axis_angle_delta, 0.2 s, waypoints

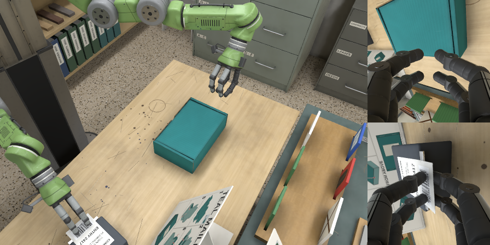R 636 -194 81, 77 0 -64, -64 0 -77, 0, tips 18 -10 147, 18 6 147, -18 8 147, -18 -10 147. L 618 407 178, 13 -54 -83, 6 84 -54, 14, tips 18 15 147, 18 -15 146, -18 -15 147, -18 15 146. Base. Camera 1067 -226 934, -45 45 -77, 70 71 1

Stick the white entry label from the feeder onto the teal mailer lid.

right position: 0.0 0.0 -0.1; rotation: -0.13 0.99 0.01 0.1; gripper: 0.0; thumb: 0.0 1.5 -0.7; index: 0.0 -2.2 -1.2; middle: 0.0 -2.0 -1.1; ring: 0.0 2.4 -1.2
left position: 0.0 0.0 0.0; gripper: 1.4; index: 0.0 0.0 0.0; middle: 0.0 0.0 0.0; ring: 0.0 0.0 0.0
base: 0.0 0.0 0.0
